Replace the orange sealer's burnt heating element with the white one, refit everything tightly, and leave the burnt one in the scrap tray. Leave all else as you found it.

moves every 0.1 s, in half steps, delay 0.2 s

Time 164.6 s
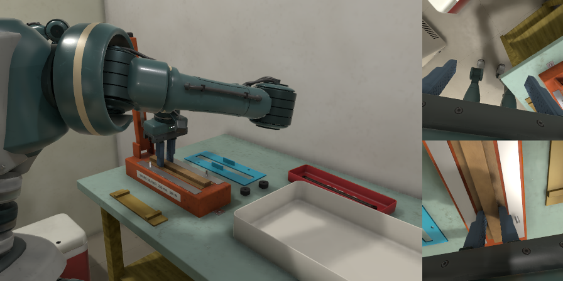C520 R467600478493599507427500432021e528545425 L391570513500600501599501488110e323530487

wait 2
R500480500
R504460501
R521450512
R540452527498500498537
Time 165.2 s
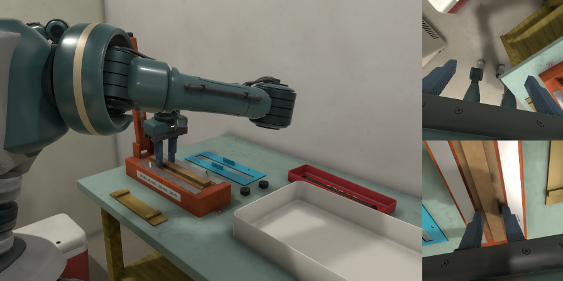C520 R467598479493599507427499432030e528545425 L391570513500600501599501488110e323530487

R564470545495500495500
R581492558495500495500
R590504562495500495500
R591504559495500495500
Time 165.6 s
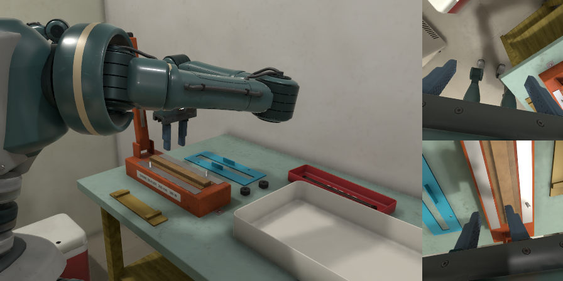C520 R475589484494600506427499432044e528541425 L391570513500600501599500488110e323530487

R589504560497500494500
R587504558497500494500
R573504549497498494500
R554502538
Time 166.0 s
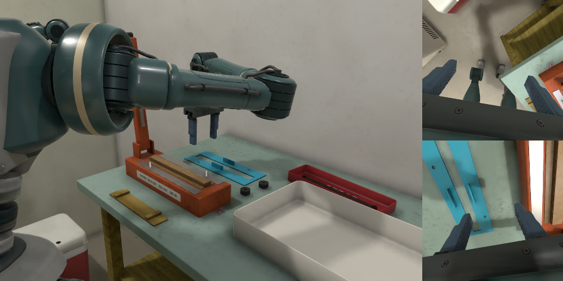C520 R495589498497600502427499432067e527540428 L391570513500600501599500488110e323530487

R531502522499500496500
hold
hold
hold
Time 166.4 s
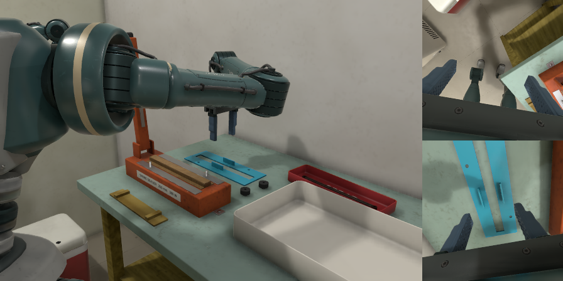C520 R507590506499600499427499431067e525540433 L391570513500600501599501488110e323530487

R500516502
R496534503
R493552505
R493564505
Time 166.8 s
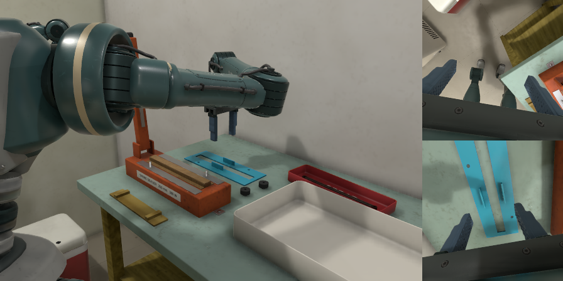C520 R507591506500600500427500432067e525541433 L391570513500600501599500488110e323530487

R493568507
R495564505
R496552503500500502500
R500534500
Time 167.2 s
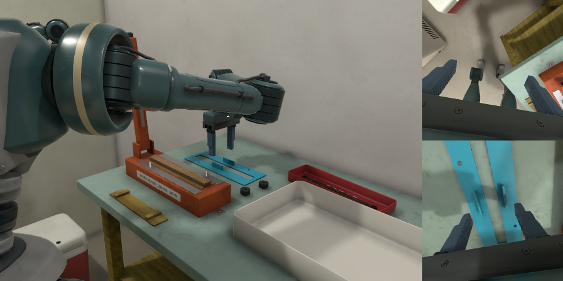C520 R506602507500600499427500432067e523545434 L391570513500600501599500488110e323530487

R500518500
hold
hold
R500500500502500500478
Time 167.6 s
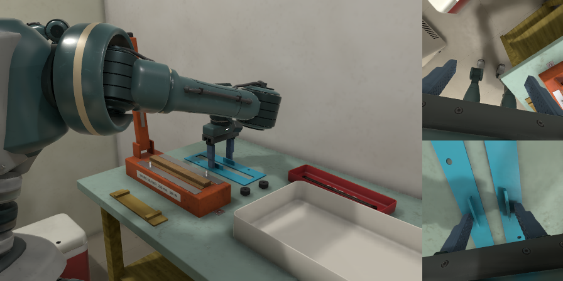C520 R505612508499600500427499432067e522549435 L391570513500600501599501488110e323530487

R500500500
hold
hold
hold
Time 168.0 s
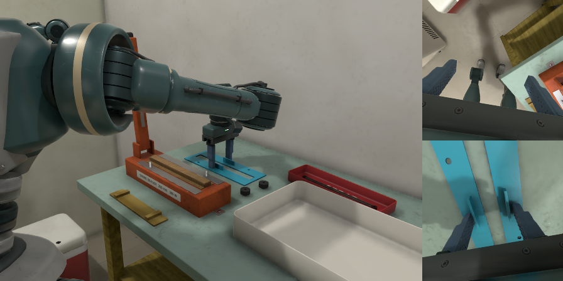C520 R505613508499600500427500432059e522549434 L391570513500600501599501488110e323530487

hold
hold
R500500500498500500490
hold
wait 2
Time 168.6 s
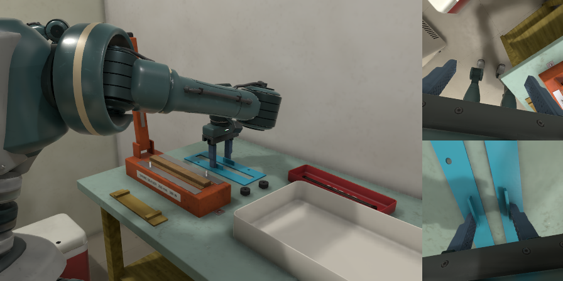C520 R505613508499600500427499432053e522549435 L391570513500600501599500488110e323530487

hold
R500486500500500500500
R500470500
R500450502
R500432500
R500416500
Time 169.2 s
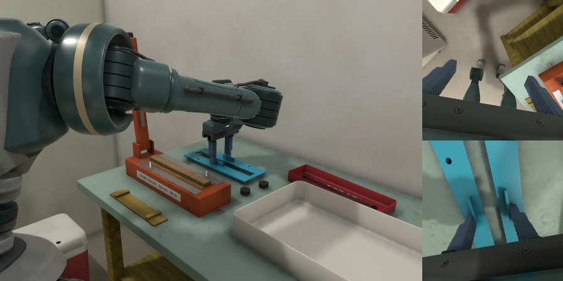C520 R505608508499600500427499432053e522548434 L391570513500600501599501488110e323530487

R497408496
R482424473
R467450447
R453474428500502500500
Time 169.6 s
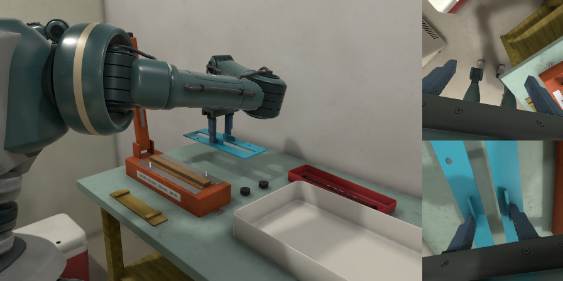C520 R505590507499600501427500432053e524542434 L391570513500600500599501488110e323530487

R445492419
R441500418
R438500425
R431500428e508494478
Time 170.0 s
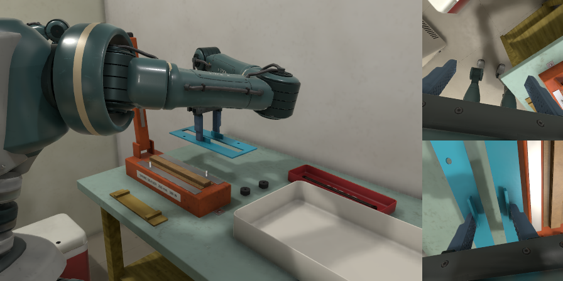C520 R494586491500600501426500432053e529539425 L391570513500600500599500488110e323530487

R429502430e506492487
R435512439
R446522454
R468532474
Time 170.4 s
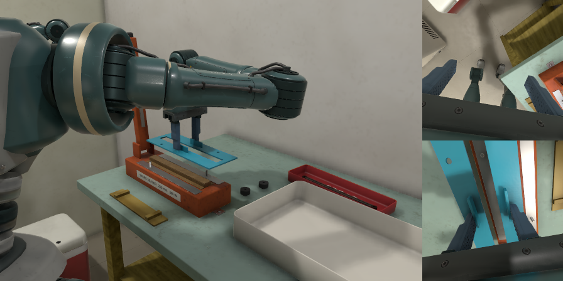C520 R480586475500600501427500432053e531538420 L391570513500600500599500488110e323530487

R488536492
R498524498
hold
hold
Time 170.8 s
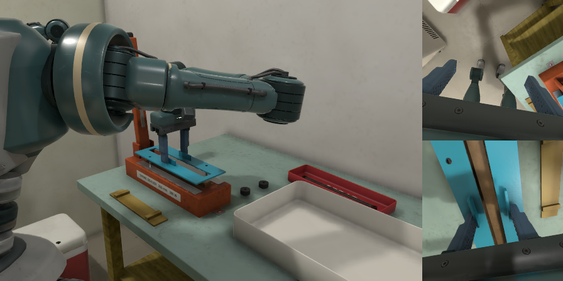C520 R474593470500600500426500432053e530540420 L391570513500600501599501488110e323530487

R500502500
R500506502
R500508502
R500508500
